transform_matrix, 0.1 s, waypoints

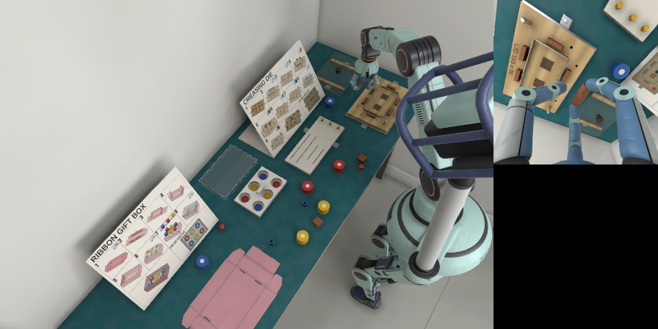R 432 -394 141, 0 -1 -100, 100 0 0, 38, tips 0 -25 145, 26 11 146, -26 12 146. Base. Camera 22 813 1443, 38 -39 -84, -80 -59 -8
matrix: 0.000 1.000 -0.004 0.432 1.000 0.000 -0.007 -0.394 -0.007 -0.004 -1.000 0.141; gripper: 0.038; thumb: 0.000 -0.025 0.145; index: 0.026 0.011 0.146; middle: -0.026 0.012 0.146
base: 0.000 0.000 0.000

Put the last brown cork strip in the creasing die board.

matrix: -0.005 1.000 0.001 0.432 1.000 0.005 -0.007 -0.394 -0.007 0.001 -1.000 0.141; gripper: 0.024; thumb: 0.000 -0.024 0.145; index: 0.018 0.010 0.144; middle: -0.018 0.011 0.143
base: -0.003 -0.009 0.000
